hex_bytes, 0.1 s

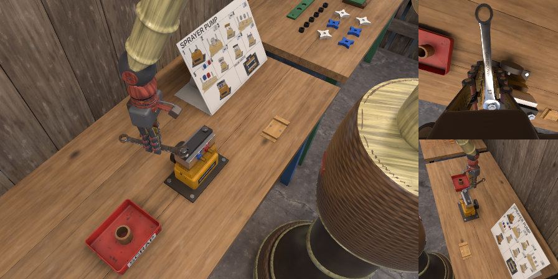R -159 717 528, -1 100 -1, 30 2 95, 17. Camera 902, 0 80 60, 100 0 0

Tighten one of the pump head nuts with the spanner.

7F88578008028058E7FF3
